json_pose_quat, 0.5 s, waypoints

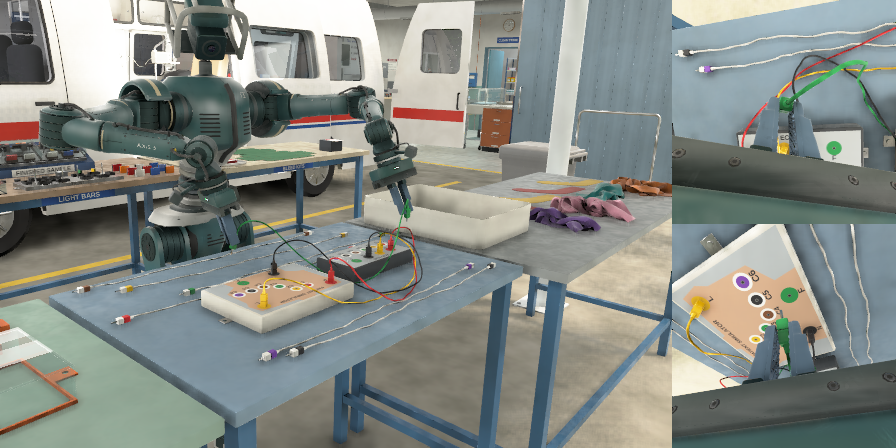R 454 -252 154, 12 27 -95, -96 27 -5, 12. L 635 167 189, 38 11 -92, -30 -92 -23, 12. Base. Camera 1469 -1053 523, -64 73 -25, 75 66 2
{"right": {"position": [0.454, -0.252, 0.154], "rotation": [0.132, -0.601, 0.785, 0.071], "gripper": 0.012}, "left": {"position": [0.635, 0.167, 0.189], "rotation": [0.088, -0.964, 0.172, -0.184], "gripper": 0.012}, "base": [0.000, 0.000, 0.000]}

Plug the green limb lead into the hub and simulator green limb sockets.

{"right": {"position": [0.453, -0.234, 0.128], "rotation": [0.213, -0.568, 0.782, 0.143], "gripper": 0.000}, "left": {"position": [0.548, 0.104, 0.150], "rotation": [0.036, -0.959, 0.070, -0.272], "gripper": 0.000}}
